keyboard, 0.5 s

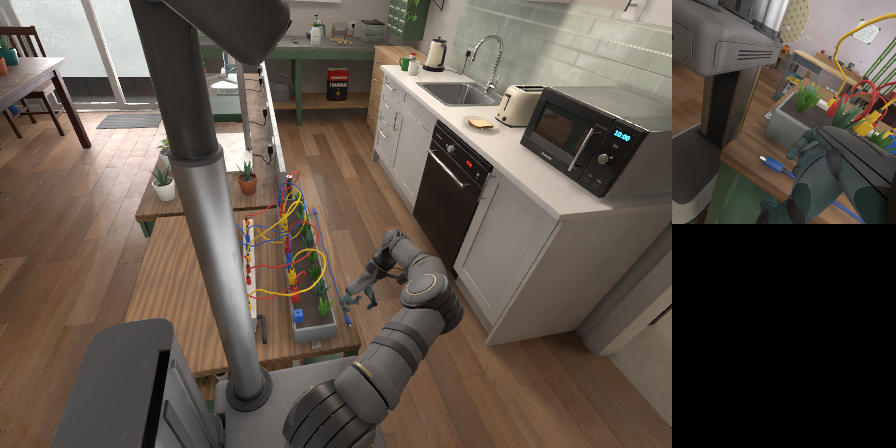R 107 760 563, 6 95 -31, -98 0 -20, 31, tips 14 9 93, 13 68 92, 6 36 63. Base. Camera 1595, 4 63 78, 100 -6 0

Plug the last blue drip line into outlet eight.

> a13 r9 w11 k2 e2 l1 x14 thumb 0 6 0 index 0 -8 0
